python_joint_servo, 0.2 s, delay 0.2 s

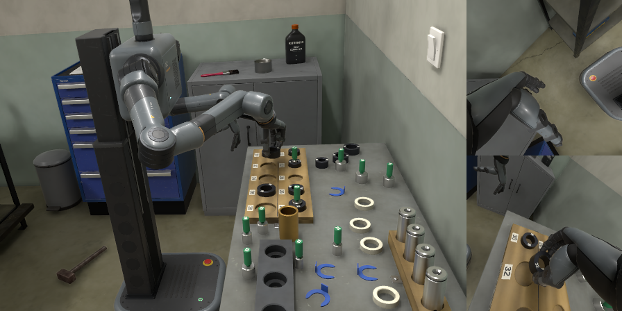R joints 22 64 -34 131 70 -59 -8, 467 -129 928, 1 0 -100, 43 90 1, 45, tips 17 15 123, 26 76 124, 6 77 125, -14 43 56. L joints -32 18 -8 132 8 -100 8, 239 316 776, -62 9 -78, -78 -5 62, 96, tips 17 13 122, 29 -106 123, 6 -107 125, -18 -107 121. Torso joints 673. Base. Camera 492 -1485 1543, -11 90 -42, 99 8 -8
right.servo_j([0.376, 1.125, -0.591, 2.282, 1.222, -1.036, -0.141])
right.gripper.move(0.045)
right.move_thumb(0.017, 0.015, 0.123)
right.move_index(0.026, 0.076, 0.124)
right.move_middle(0.006, 0.077, 0.125)
right.move_ring(-0.014, 0.043, 0.056)
left.servo_j([-0.561, 0.317, -0.142, 2.307, 0.144, -1.749, 0.140])
left.gripper.move(0.096)
left.move_thumb(0.017, 0.013, 0.122)
left.move_index(0.029, -0.106, 0.123)
left.move_middle(0.006, -0.107, 0.125)
left.move_ring(-0.018, -0.107, 0.121)
torso.move(0.673)
base.move(0.000, 0.000, 0.000)

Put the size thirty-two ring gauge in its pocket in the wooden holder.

right.servo_j([0.308, 1.177, -0.565, 2.313, 1.269, -1.002, -0.225])
right.gripper.move(0.030)
right.move_thumb(0.019, 0.037, 0.119)
right.move_index(0.025, 0.066, 0.123)
right.move_middle(0.006, 0.067, 0.121)
right.move_ring(-0.013, 0.043, 0.056)
left.servo_j([-0.563, 0.318, -0.143, 2.308, 0.142, -1.747, 0.140])
